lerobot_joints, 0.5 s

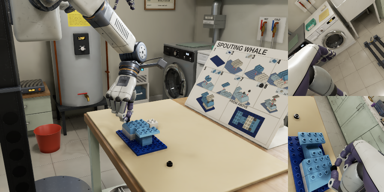R joints 36 98 -80 116 -118 87 -15, 210 -571 64, -3 -3 -100, -70 -71 4, 3, tips 18 33 107, 18 58 108, 7 44 63, -10 42 56, -21 42 51. L joints 82 53 -52 109 66 -97 46, 560 255 399, 0 0 -100, -100 0 0, 96, tips 15 12 123, 21 -106 124, 4 -106 125, -13 -107 122, -28 -104 102. Torso joints 785. Base. Camera -79 -1262 390, 43 85 -31, 89 -45 0
{"right_j1.pos": 36.2, "right_j2.pos": 97.9, "right_j3.pos": -79.8, "right_j4.pos": 116.4, "right_j5.pos": -118.3, "right_j6.pos": 86.6, "right_j7.pos": -14.9, "right_grip.pos": 3, "right_thumb_x.pos": 18.0, "right_thumb_y.pos": 33.0, "right_thumb_z.pos": 106.7, "right_index_x.pos": 18.2, "right_index_y.pos": 58.0, "right_index_z.pos": 108.4, "right_middle_x.pos": 6.6, "right_middle_y.pos": 44.4, "right_middle_z.pos": 63.4, "right_ring_x.pos": -10.3, "right_ring_y.pos": 42.0, "right_ring_z.pos": 56.1, "right_little_x.pos": -21.5, "right_little_y.pos": 41.5, "right_little_z.pos": 51.1, "left_j1.pos": 81.9, "left_j2.pos": 52.7, "left_j3.pos": -52.2, "left_j4.pos": 109.0, "left_j5.pos": 65.6, "left_j6.pos": -97.4, "left_j7.pos": 45.9, "left_grip.pos": 100, "left_thumb_x.pos": 15.1, "left_thumb_y.pos": 12.0, "left_thumb_z.pos": 123.1, "left_index_x.pos": 21.1, "left_index_y.pos": -105.7, "left_index_z.pos": 124.2, "left_middle_x.pos": 4.0, "left_middle_y.pos": -106.2, "left_middle_z.pos": 125.3, "left_ring_x.pos": -12.5, "left_ring_y.pos": -106.9, "left_ring_z.pos": 121.5, "left_little_x.pos": -28.1, "left_little_y.pos": -104.4, "left_little_z.pos": 102.2, "t1.pos": 785.3, "forward.pos": 0.0, "left.pos": 0.0, "turn_left.pos": 0.0}

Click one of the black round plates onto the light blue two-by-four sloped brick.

{"right_j1.pos": 35.5, "right_j2.pos": 96.9, "right_j3.pos": -80.4, "right_j4.pos": 115.5, "right_j5.pos": -118.9, "right_j6.pos": 85.6, "right_j7.pos": -14.4, "right_grip.pos": 0, "right_thumb_x.pos": 18.2, "right_thumb_y.pos": 38.9, "right_thumb_z.pos": 103.6, "right_index_x.pos": 19.4, "right_index_y.pos": 51.5, "right_index_z.pos": 105.1, "right_middle_x.pos": 6.6, "right_middle_y.pos": 44.4, "right_middle_z.pos": 63.3, "right_ring_x.pos": -10.5, "right_ring_y.pos": 42.2, "right_ring_z.pos": 56.0, "right_little_x.pos": -20.9, "right_little_y.pos": 41.5, "right_little_z.pos": 50.9, "left_j1.pos": 82.0, "left_j2.pos": 52.5, "left_j3.pos": -52.3, "left_j4.pos": 108.9, "left_j5.pos": 65.5, "left_j6.pos": -97.5, "left_j7.pos": 46.0, "left_grip.pos": 100, "left_thumb_x.pos": 15.1, "left_thumb_y.pos": 12.0, "left_thumb_z.pos": 123.1, "left_index_x.pos": 21.1, "left_index_y.pos": -105.7, "left_index_z.pos": 124.2, "left_middle_x.pos": 4.0, "left_middle_y.pos": -106.2, "left_middle_z.pos": 125.3, "left_ring_x.pos": -12.5, "left_ring_y.pos": -106.9, "left_ring_z.pos": 121.5, "left_little_x.pos": -28.1, "left_little_y.pos": -104.4, "left_little_z.pos": 102.2, "t1.pos": 785.2, "forward.pos": 0.0, "left.pos": 0.0, "turn_left.pos": 0.0}
